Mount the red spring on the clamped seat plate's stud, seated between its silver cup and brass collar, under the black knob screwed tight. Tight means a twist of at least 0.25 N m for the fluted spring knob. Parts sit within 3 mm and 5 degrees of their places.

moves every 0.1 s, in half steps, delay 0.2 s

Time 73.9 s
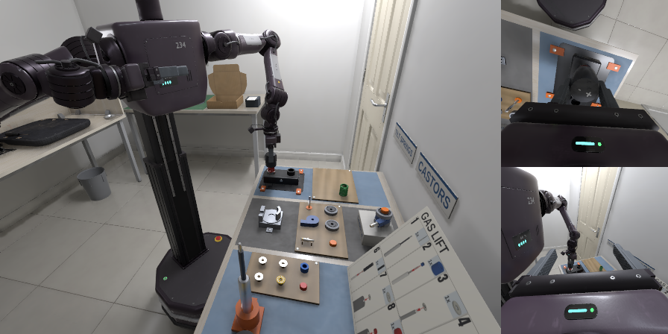C529 R452521411568507573572477435110e331536389 L517636509500600500532500595051e520515564

L499498502500608500500
L499498502500608500500
L499498502500608500500
L499498502500608500500
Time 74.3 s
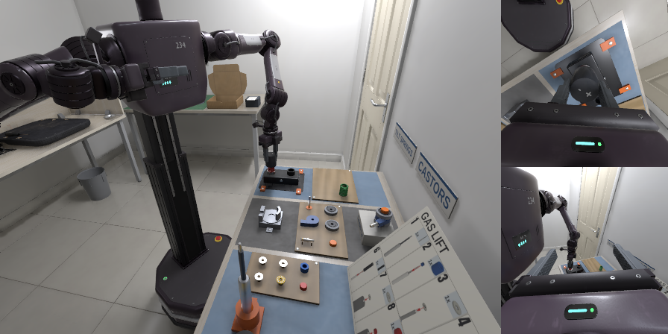C529 R452521411568507573572477435110e331536389 L517636509500600501586500551051e520515564

L499498502500606500500
L499498502500606500500
L499498502500608500500
L499498502500608500500
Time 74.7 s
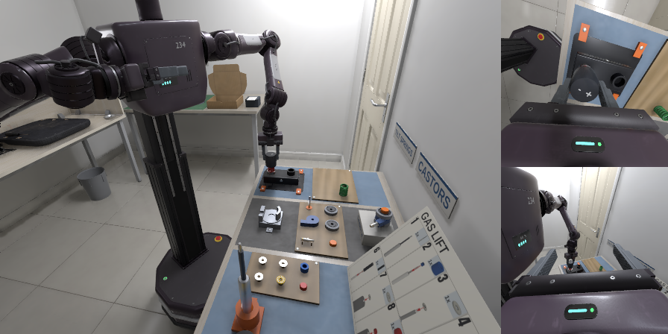C529 R452521411568507573572477435110e331536389 L517636509500600501596500473051e520515564

L499498502500608500500
L501498503500608500500
L501498503500608500500
L502498501500606500500
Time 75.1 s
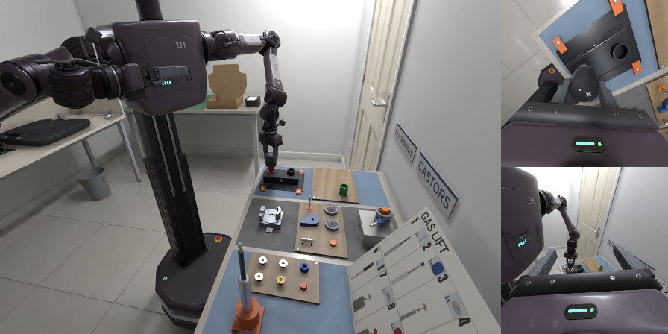C529 R452521411568507573572477435110e331536389 L517636509501600500547500412051e520515564

L502498501500606500500
L502498501500608500500
L502498501500608500500
L500498500500608500500
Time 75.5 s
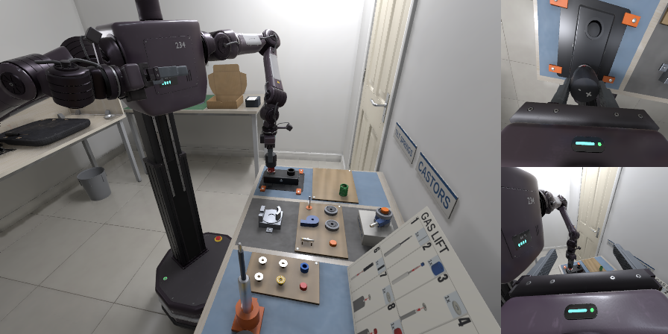C529 R451521411568507573572477435110e331536389 L517636509500600500468500405051e520515564

L500498500500606500500
L500498500500606500500
L500498500500608500500
L500498500500608500500
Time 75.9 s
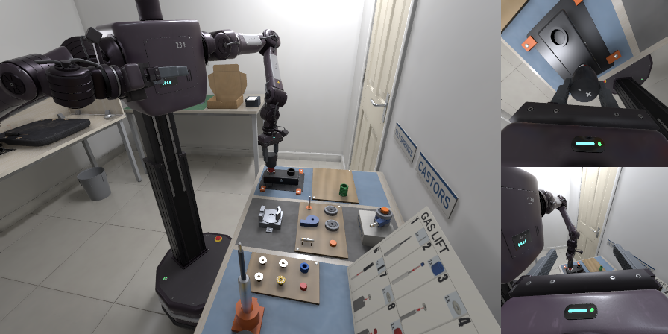C529 R452521411568507573572477435110e331536389 L517636509500600500406500467051e520515564

L500498500500608500500
L500498500500608500511
L500498500500606500500
L500498500498600499500
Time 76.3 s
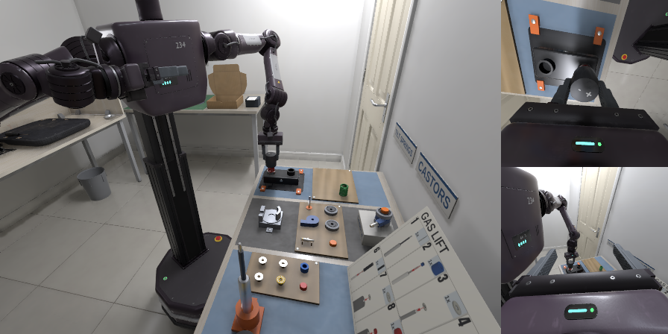C529 R452521411568507573572477435110e331536389 L517636509500600500411500546051e520515564

L500498500498562499500
L495500502500522500500
hold
L497500501
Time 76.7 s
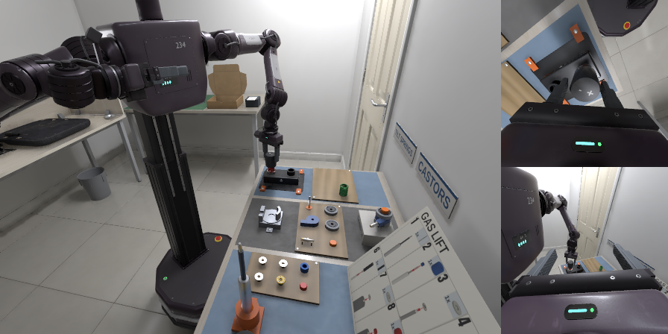C529 R452521411568507573572477435110e331536389 L517636509500600499435500576062e520515564

hold
hold
hold
L497498501500454500500
L497498501500410500500
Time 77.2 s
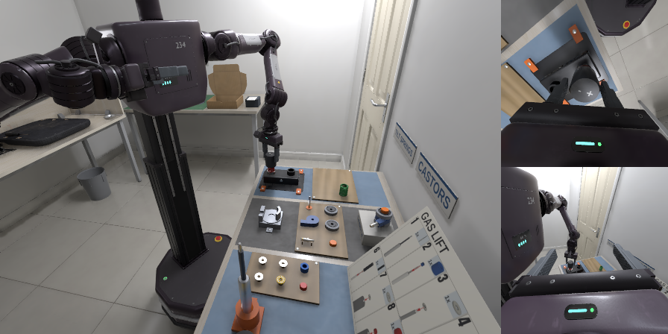C529 R452521411568507573572477435110e331536389 L517636509500600500432500573062e520515564

L499498502500394500500
L499500502500392500500
L499500502500392500500
L497500501500392500500
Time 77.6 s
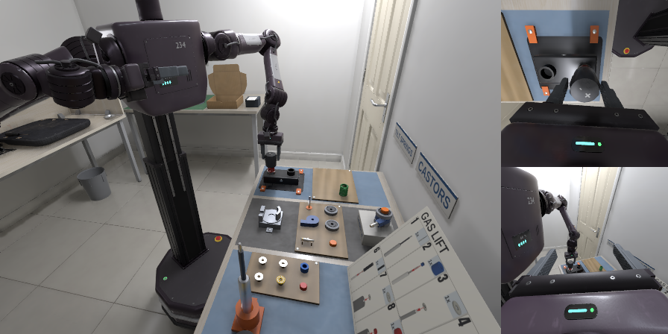C529 R452521411568507573572477435110e331536389 L517636509500600500400500502062e520515564

L497498501500392500500
L497498501500394500500
L499498502500394500500
L499500502500392500500
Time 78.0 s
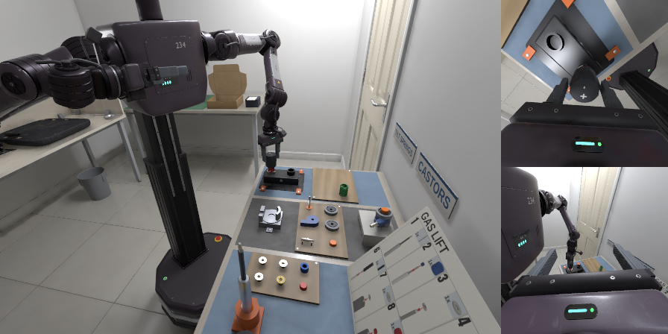C529 R452521411568507573572477435110e331536389 L517636509500600500423500436062e520515564

L499500502500392500500
L498498499500394500500
L498498499501394498500
L497500501501392498500
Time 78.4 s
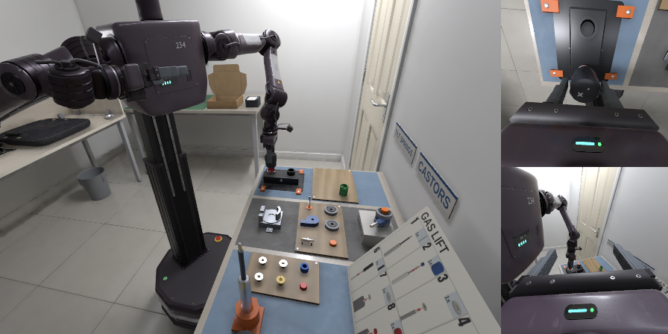C529 R452521411568507573572477435110e331536389 L517636509500600500503500400062e520515564

L499500502500392500500
L499498502500392500500
L497498501500392500500
L497498501500394500500
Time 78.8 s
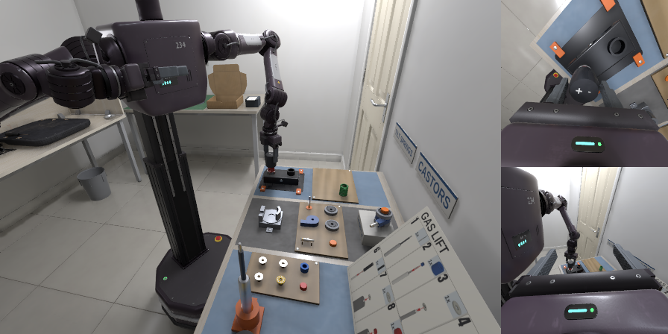C529 R452521411568507573572477435110e331536389 L517636509500600500568500427062e520515564

L497500501500392500500
L499500502500392500500
L499500502500392500500
L499498502500392500500
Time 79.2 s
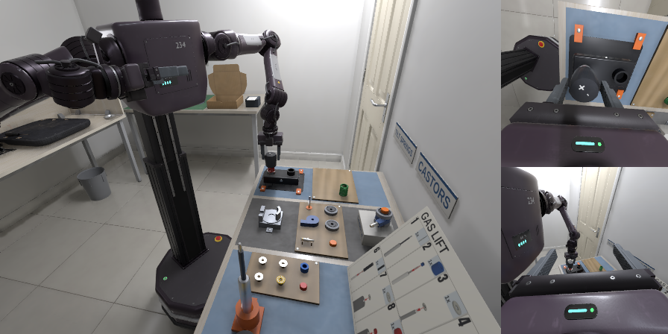C529 R452521411568507573572477435110e331536389 L517636509500600501600500499062e520515564

L498498499500394500500
L498498499500394500500
L497500501498392499500
L497500501500392500460
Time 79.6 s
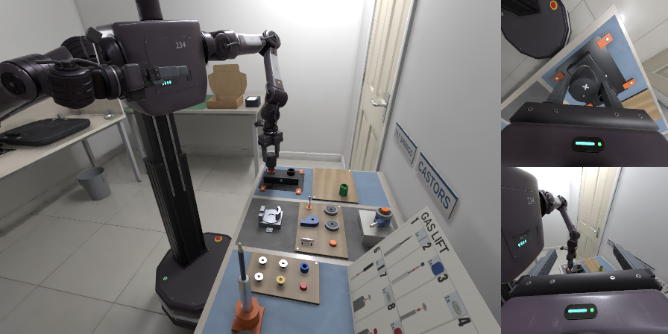C529 R452521411568507573572477435110e331536389 L517636509499600501570500572062e520515564

L497498501500394500460
L500498500500400500460
L499500502500438500500
L499500502500478500500
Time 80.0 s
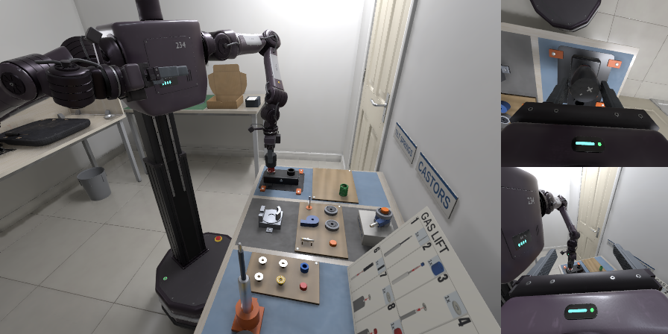C529 R452521411568507573572477435110e331536389 L517636509499600500498500600062e520515564

L497498501500496500460
L497498501500500500490
L497498501500500500490
L497498501500500500490
hold
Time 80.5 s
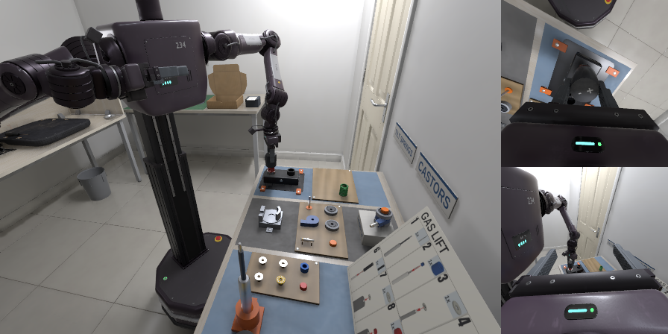C529 R452521411568507573572477435110e331536389 L517636509499600500488500599050e520515564

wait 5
L497498501500544500500
L497498501500588500500
L497498501500604500500
L497498501500606500500
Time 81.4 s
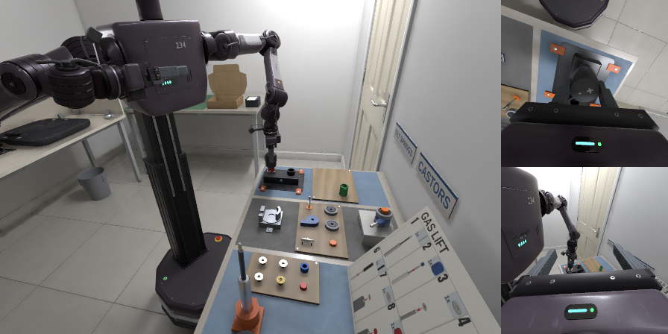C529 R452521411568507573572477435110e331536389 L517636509499600500520500598050e520515564

L497498501500606500500
L497498501500604500500
L497498501500604500500
L497498501500604500500
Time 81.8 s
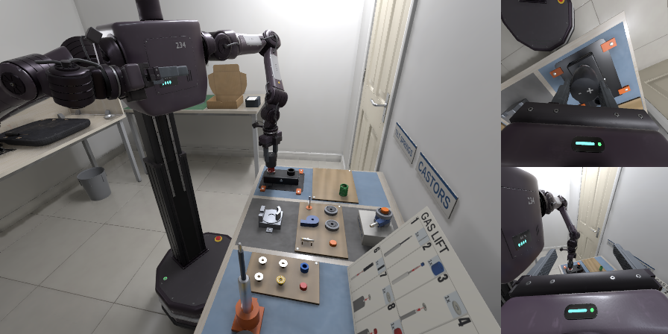C529 R452521411568507573572477435110e331536389 L517636509500600501589500546050e520515564

L497498501500606500500
L497498501500606500500
L499498502500604500500
L499498502500604500500
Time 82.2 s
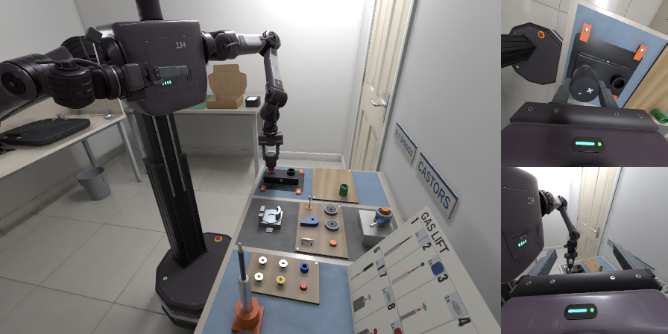C529 R452521411568507573572477435110e331536389 L517636509500600501598500478050e520516564

L499498502500606500500
L499498502500606500500
L499498502500604500500
L499498502500604500500
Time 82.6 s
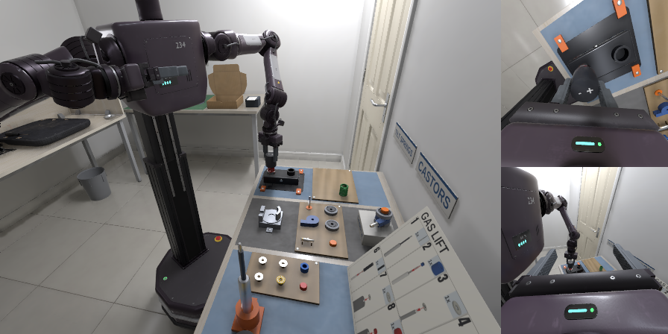C529 R452521411568507573572477435110e331536389 L517636509500600500544500410050e520515564

L499498502500604500500
L499498502500606500500
L499498502500606500500
L500498500500606500500
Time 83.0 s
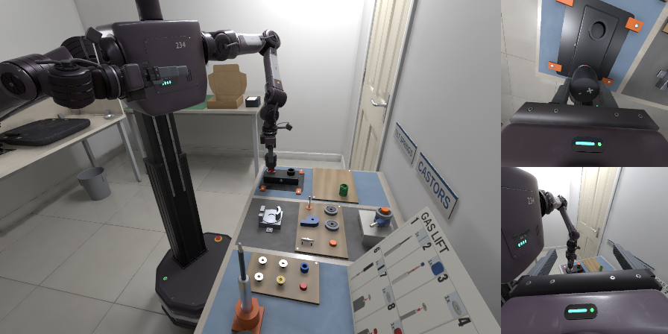C529 R452521411568507573572477435110e331536389 L517636509501600500477500403050e520515564

L500498500500604500500
L498498499500604500500
L498498499500604500500
L498498499500600500500
